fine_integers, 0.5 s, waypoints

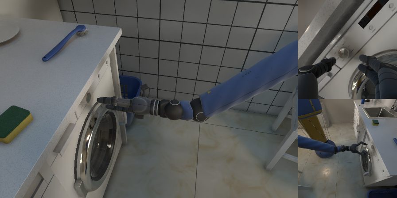R 974 158 763, 70 71 -5, 41 -46 -79, 65, tips 0 -44 177, 15 43 178, -15 44 178. Camera 368 351 1389, 60 -38 -71, -54 -84 0
97394,15761,76275,-17354,1032,-10965,6544,0,-4442,17717,1517,4346,17831,-1517,4358,17762

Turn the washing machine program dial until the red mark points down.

97148,16422,77324,-16709,1589,-10781,6640,0,-4441,17722,1517,4381,17766,-1517,4382,17766
